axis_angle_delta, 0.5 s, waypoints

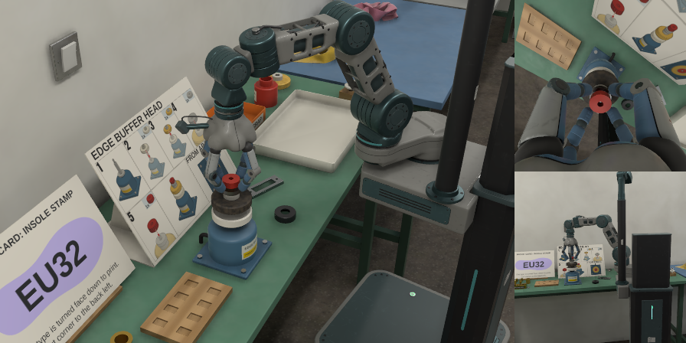R 293 539 212, 0 0 -100, -5 -100 0, 46, tips 0 -32 157, 33 0 158, 0 32 158, -32 0 157. Base. Camera -439 1491 1030, 47 -68 -55, -82 -57 0

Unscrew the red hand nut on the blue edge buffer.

position: 0.0 0.0 0.0; rotation: -0.06 -0.36 0.93 0.2; gripper: 3.7; thumb: 0.0 0.4 0.1; index: -0.5 0.0 0.0; middle: 0.0 -0.6 0.0; ring: 0.4 0.0 0.1
base: 0.0 0.0 0.0
